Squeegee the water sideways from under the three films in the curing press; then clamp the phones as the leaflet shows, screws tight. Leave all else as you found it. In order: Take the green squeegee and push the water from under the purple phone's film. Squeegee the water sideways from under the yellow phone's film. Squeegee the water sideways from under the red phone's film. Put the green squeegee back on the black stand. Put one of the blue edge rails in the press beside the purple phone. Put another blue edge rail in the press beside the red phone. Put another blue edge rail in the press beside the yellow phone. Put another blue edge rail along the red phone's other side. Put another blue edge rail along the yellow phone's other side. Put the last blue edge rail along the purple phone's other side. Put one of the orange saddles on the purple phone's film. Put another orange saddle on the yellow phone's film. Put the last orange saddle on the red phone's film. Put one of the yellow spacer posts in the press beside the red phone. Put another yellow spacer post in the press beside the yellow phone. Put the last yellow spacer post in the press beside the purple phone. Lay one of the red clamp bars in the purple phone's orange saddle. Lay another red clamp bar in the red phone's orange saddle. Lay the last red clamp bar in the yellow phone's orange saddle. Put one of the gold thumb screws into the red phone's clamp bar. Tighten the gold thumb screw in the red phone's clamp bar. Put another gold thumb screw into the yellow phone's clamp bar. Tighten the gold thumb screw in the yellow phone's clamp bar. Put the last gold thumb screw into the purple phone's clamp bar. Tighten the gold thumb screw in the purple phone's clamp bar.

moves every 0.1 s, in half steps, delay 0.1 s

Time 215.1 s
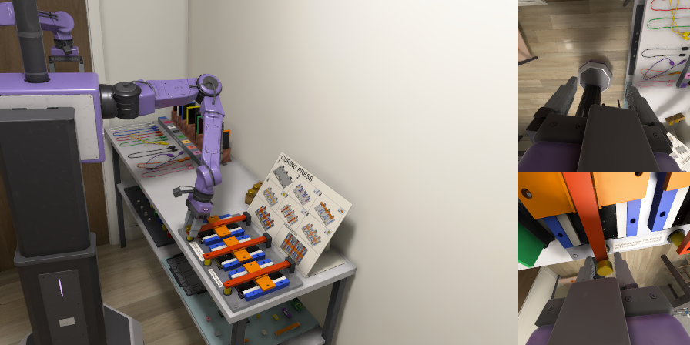C528 R460717542474595483551499414038e464614618 L321633668500600500595500531094e291564591

R500498500505500496500
R500494500509500487500
R501490502515500477500
R503488501519500471500
R501486502522500467500
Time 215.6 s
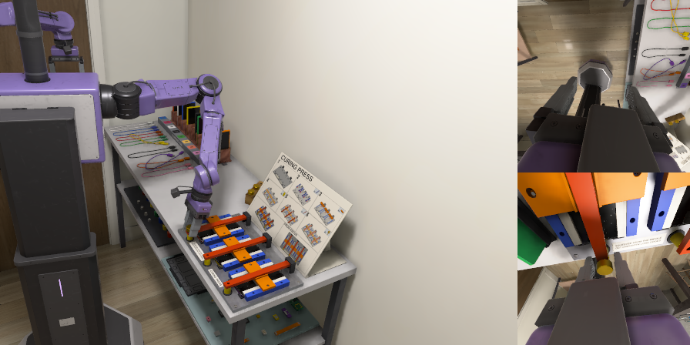C528 R460716543481597488551500414038e465613617 L321633668500600500595500531094e291564591

R500486500520500468500
R502488499517500472500
R502492499511500481500
hold
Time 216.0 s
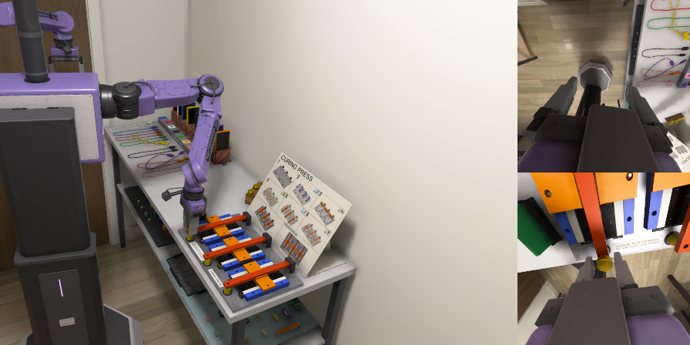C528 R461714543497600499551500414038e467613614 L321633668500600500595500531094e291564591

hold
hold
hold
R498500501500500500462
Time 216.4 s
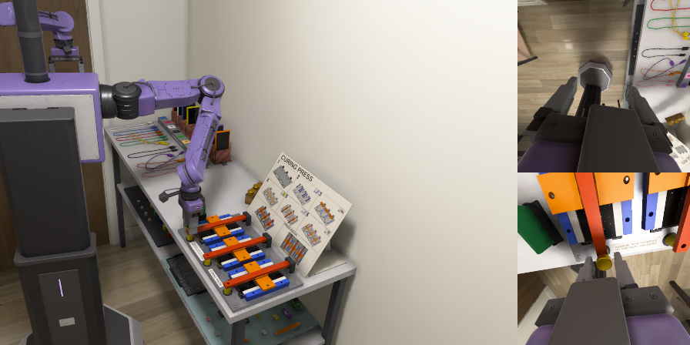C528 R461713543500600500551500414038e467614613 L321633668500600500595500531094e291564591

hold
hold
hold
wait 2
R498500501500546500500
